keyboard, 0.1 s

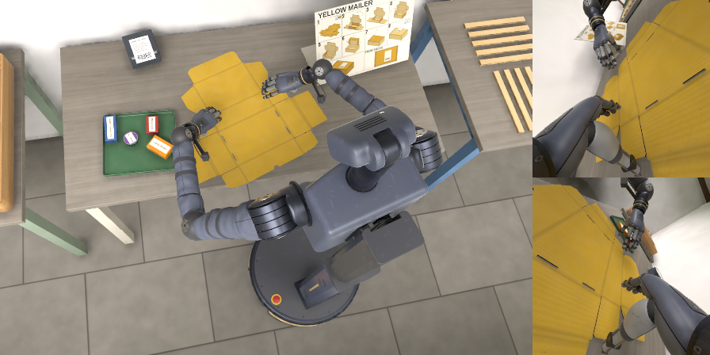R 144 1485 904, -24 94 23, -94 -16 -31, 96, tips 15 -12 123, 21 106 124, 4 106 125, -13 107 122, -28 104 102. L -128 1498 754, -9 94 34, -74 17 -65, 96, tips 15 12 123, 21 -106 124, 4 -106 125, -13 -107 122, -28 -104 102. Base. Camera 1534, 6 94 35, 100 -6 0

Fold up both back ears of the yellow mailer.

R> a1 f7 w1 L> f7
